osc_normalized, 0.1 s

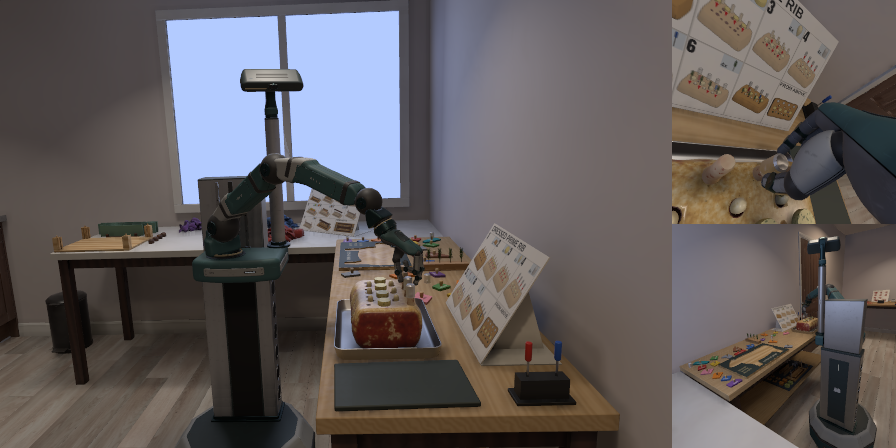R 465 610 165, 0 0 -100, 57 82 0, 17, tips 15 24 125, 15 68 126, 7 44 71. Base. Camera 1718 474 559, -98 -4 -19, -4 100 -3

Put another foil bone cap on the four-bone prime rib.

[0.000, 0.000, 0.000, 0.000, 0.000, 0.000, 0.60, 0.000, 0.000, 0.000, 0.000, 0.000, 0.000, 0.000, -0.001, 0.008, 0.000, 0.000, 0.000]
